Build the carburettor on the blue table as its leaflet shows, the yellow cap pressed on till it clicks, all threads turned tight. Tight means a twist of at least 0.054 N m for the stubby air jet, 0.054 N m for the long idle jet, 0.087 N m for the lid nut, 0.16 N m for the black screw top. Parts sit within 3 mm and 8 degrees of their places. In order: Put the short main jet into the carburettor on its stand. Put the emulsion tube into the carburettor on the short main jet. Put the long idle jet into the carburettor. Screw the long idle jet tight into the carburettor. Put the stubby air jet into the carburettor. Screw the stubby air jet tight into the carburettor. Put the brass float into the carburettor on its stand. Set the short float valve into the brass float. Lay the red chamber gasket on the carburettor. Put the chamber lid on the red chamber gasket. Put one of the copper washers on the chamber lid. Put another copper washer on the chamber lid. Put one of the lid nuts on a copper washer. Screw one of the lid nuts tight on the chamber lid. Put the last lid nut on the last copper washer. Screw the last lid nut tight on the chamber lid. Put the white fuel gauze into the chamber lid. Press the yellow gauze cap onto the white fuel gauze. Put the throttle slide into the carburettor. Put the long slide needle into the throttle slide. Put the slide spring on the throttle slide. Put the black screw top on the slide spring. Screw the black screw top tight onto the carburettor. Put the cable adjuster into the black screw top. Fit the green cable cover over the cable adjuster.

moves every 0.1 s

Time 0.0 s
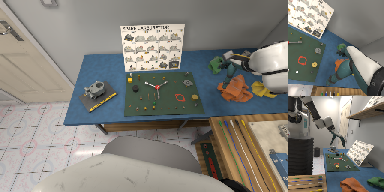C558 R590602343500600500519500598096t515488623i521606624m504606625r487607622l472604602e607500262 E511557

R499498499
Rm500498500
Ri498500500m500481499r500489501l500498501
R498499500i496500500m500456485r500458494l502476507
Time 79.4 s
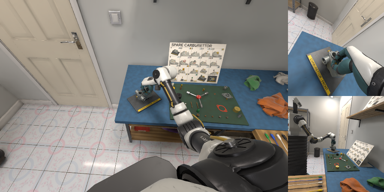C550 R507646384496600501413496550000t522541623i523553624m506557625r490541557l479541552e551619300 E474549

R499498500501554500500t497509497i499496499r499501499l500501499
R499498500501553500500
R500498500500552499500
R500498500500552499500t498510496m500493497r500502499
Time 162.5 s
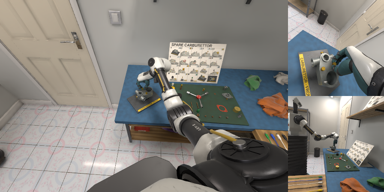C550 R500645394496600501404496529005t515536624i524557625m506557625r490540561l479540555e540607314 E474549

R499498497500552500500t501512496i498493498m500493497l500500498
R499498498500552500500r500501497l500501498
R498498498501551500500l500501498
R498498498501552500500r500501498l500501498
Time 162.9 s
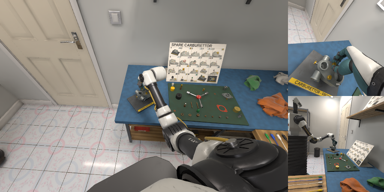C550 R500645394497600504448495585005t515537624i523557626m506556625r490541558l478541552e536619300 E474549

R499498498500552500500
R499498499499552499500
R499498499499552499500r499501499l500501499
R499498499500552499500
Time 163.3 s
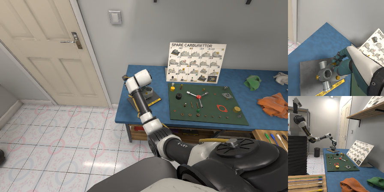C550 R500645394500600504519496598005t515536624i523557626m506556625r490542556l478542551e520620294 E474549

R499498499500552499500
R499498499500552499500
R499498499500552499500
R499498499500550499500
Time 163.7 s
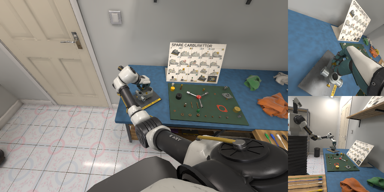C550 R500645394503600503579495561005t515536624i523557626m506556625r490542556l478542551e508611301 E474549

R499498499500544499500
R500498499500537500500t501510497m500495498r500501500
R500498499500524500500t500504499i500497499m500498499
R500498498t500499500i500501500m500501500r500499500
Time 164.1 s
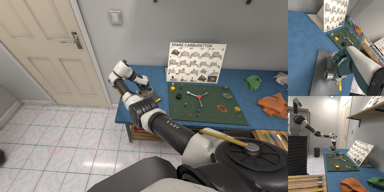C550 R500645394505600501598495521006t515536624i524557626m506557625r490543556l478542551e502595312 E474549

Rt500497500i500503500m500503500r500499500
R500498498500500500500t500496500i500505500m500504500
hold
Ri500502500
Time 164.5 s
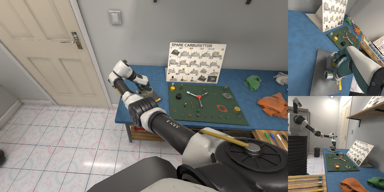C550 R500645394505600501598495520014t515532624i524562626m506561625r490542556l478542551e502594313 E474549

hold
hold
R500498499500487500500
R500498498500473500500
R500499497500462500500t500501500i500501500m500502500r500500503l500498503
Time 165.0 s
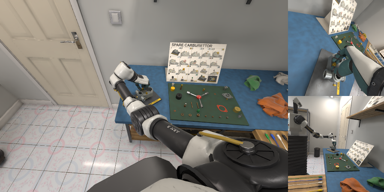C550 R500645394505600502590495543014t515531624i524562626m506561625r490542556l478542551e504601308 E474549

R500498497500456500500r500500504l500499503
R500499498500452500500l500499503
R501499498501450500500t500499500r500500503l501500503
R501498499501449500500t500499500r500500503
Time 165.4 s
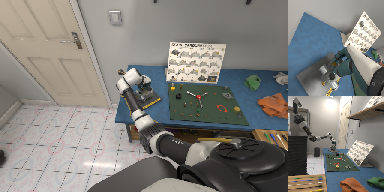C550 R500645394502600504542495590015t515532624i524563626m506562625r490542561l478541555e512615297 E474549

R501498499501448500500r500500502
R501499499500448500500r500500502l500500502
R501499499500448500500r500500502
R500498499500448501500
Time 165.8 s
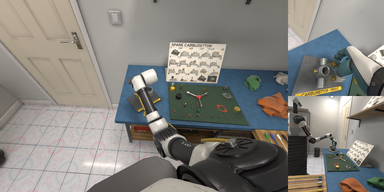C550 R500645394499600505471495596016t515532624i524563626m506562625r490542564l478541557e526621295 E474549

R500498499500449501500l500500501
R500498499500448501500r500499501
R500498500499448501500
R500498500499448501500t500504501i500494500m500495500r500499502l501499502
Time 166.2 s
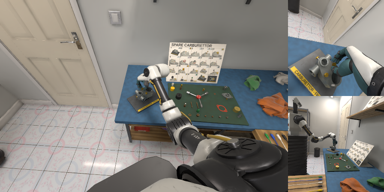C550 R500645394496600503415495552015t515532624i524562626m506562625r490541565l478540558e539616305 E474549

R500498500499448501500
R500498499499453501500t499504500i500494500m500495500
R500498499499460500500t499499500i500494500m500495500
R500499499499467500500i500499500m500495500
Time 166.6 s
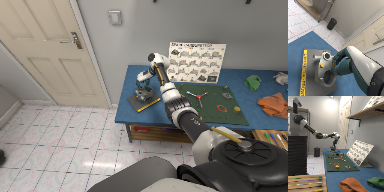C550 R500645395495600500400495493008t516534625i524557627m506556626r490540566l479539560e537601320 E474549

R500498498499478500500t499506498i499496498m500498499
R500498497500492500500t500513496i498494497m500498498r500500497l500500498
R501498498500508500500t500514496
R501498497500521500500t501512497r500500497l501500497
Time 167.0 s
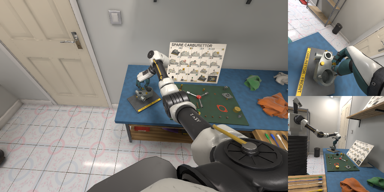C550 R500645394495600499401495488005t515536624i524557626m506557625r490540564l479540558e535596323 E474549

R500498497500531500500m500496498r500500497
R499498497500540500500i498493498r500500497l501501498
R499498497500547500500t503512496i498492497m499494497r500500497l500500498
R498498497500551500500t503513496i498491497m499493497r500500497l500500498
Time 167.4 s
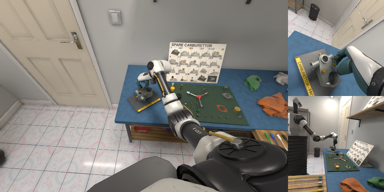C550 R500645394496600502410496544005t515537624i524557626m506557625r490540561l479540555e541611310 E474549

R498498498500552500500t503513495l500500498
R498498498500552500500r500501497l500501498
R498498498501552500500l500501498
R498498499501552500500
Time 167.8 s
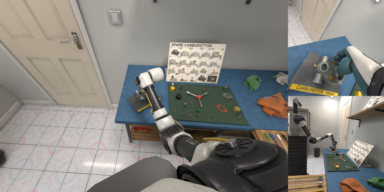C550 R500645394497600504463495593004t515537624i524557626m506556625r490541558l478541552e533620297 E474549

R498498499500552499500
R498498499500552499500t504513495i498491496r500501499l500501499
R498498499500553499500
R498498499500552499500
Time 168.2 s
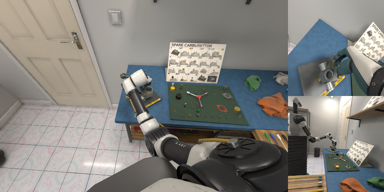C550 R500645394500600505534496594004t516537624i524557625m506555625r490542557l478542551e517619294 E474549

R498498500499552499500i498490497m500496498r499501499l500500499
R498498500499552499500
R499498500500551498500
R499498499500545498500
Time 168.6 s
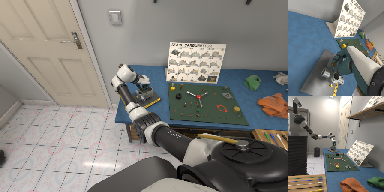C550 R500645394504600503587495549004t516536624i524556626m506555625r489542556l478542551e506607304 E474549

R499498500500539499500t503513496i498492497r500501500
R500498499499526500500t501506499i499496499m500498500
Rt500499500i500501500m500501500r500499500
Rt500497500i500503500m500503500r500499500
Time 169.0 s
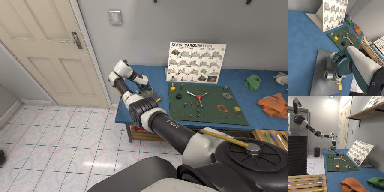C550 R500645394505600501598495521006t515535624i525557626m506556625r490542556l478542551e502594313 E474549

Rt501496500i500505500m500505500
Rm500504500
hold
Rt500498500
R499498499500497500500
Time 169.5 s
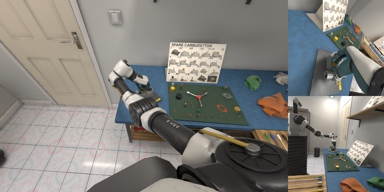C550 R500645394505600501598495521014t516532624i525562626m506560625r490542556l478542551e502594313 E474549

R499498499500484500500
R499498498500472500500t500501500i500502500m500501500r500499502l501499502
R500499497501461500500i499501499m500502500r500499504l501498505
R500498497501454500500t499501500
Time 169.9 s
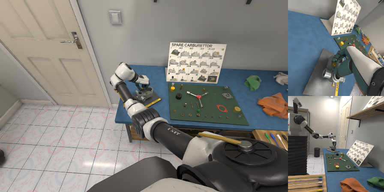C550 R500645394504600502585496552015t516532624i524563626m506561625r490541558l478540553e506606305 E474549

R501498497501449499500t499500500
R501498498501448499500r500500502l500500502
R501498499501449500500r500500502
R501498500500448500500l500500502
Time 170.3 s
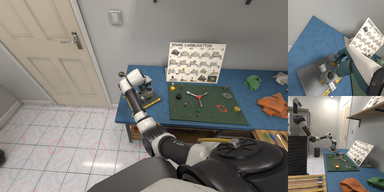C550 R500645394502600504529495596015t515532624i524562625m506562625r490541561l478540556e516618294 E474549

R500499500500448500500r500500502
R500498499500448500500r500500502l501500502
R500498499500448501500r500500502
R500498499500448501500r500500502
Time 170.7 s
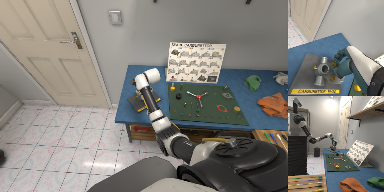C550 R500645394499600505458495591015t515532624i524563625m506562625r490541564l479540558e531621297 E474549

R500498500500449501500l500500501
R500498500499449501500t500502500i500498500m501498500r500499502
R500498500499448501500t500504500i500496500m501496500
R500498500499448501500
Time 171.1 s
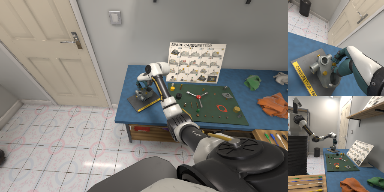C550 R500645394497600503408496540012t515534624i524561625m507560625r490540566l478539559e540612310 E474549

R500497499499454501500t500501500i500496500m500496500
R499498499499461500500t499498500i500496500m500496500
R499498499499470500500t499500500i500501500m499500500
R499497498500483500500t499506498i499499499m500499499r500500499
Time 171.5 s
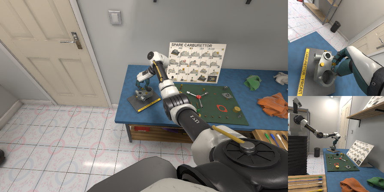C550 R500645394496600500401496485008t516533624i524558625m506556625r490540566l478539559e534596323 E474549

R500497498500498500500t500513496i499497498m500498498r500500497l501500498
R500498498500514500500t500515496i499494498m500495498
R500497498500526501500t501513496r500500497l501500497
R499497497500536500500m499495498r500500497
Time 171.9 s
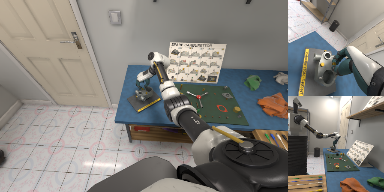C550 R500645394495600500400495498006t515536624i524558625m507557625r490540563l479540557e537601319 E474549

R498498497500545500500i499494498l501500498
R498498497500550500500t502512496i499493498m499494497r500500497l500500498
R498498498501551501500l500500498
R498498498501552500500
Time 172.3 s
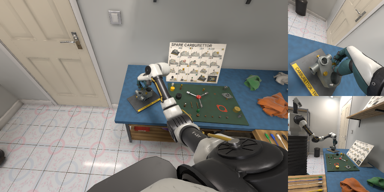C550 R500645394496600503420495560005t514536624i524557625m505556624r490540560l479540554e540616305 E474549

R498498498500552500500t503513496r500501497l500501498
R498498499500553500500
R498498499500552499500
R497498499500552499500r500501499l500501498
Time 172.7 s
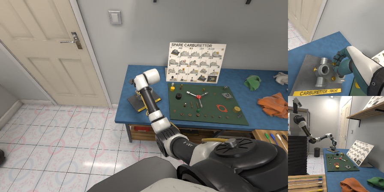C550 R500645394498600504481495598004t515537624i524557625m505556624r490541557l478541552e526621295 E474549

R497498499500552499500
R498498500500551499500
R498498500500551498500t504512496r500501499
R498498500499551498500
